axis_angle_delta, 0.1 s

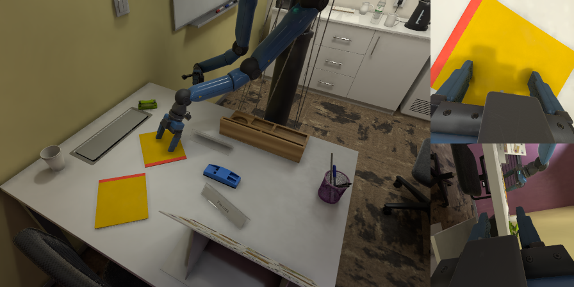R 385 -233 318, 58 81 0, 0 0 100, 45. L 749 149 338, 50 6 -86, 13 -99 0, 94. Base. Camera 1038 981 1144, -41 -61 -68, -85 53 3

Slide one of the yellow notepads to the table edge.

right position: 0.1 0.0 -0.1; rotation: -0.22 0.98 0.01 0.1
left position: -0.1 -0.1 -0.6; rotation: -0.04 0.55 -0.84 0.9
base: 0.0 0.0 0.0
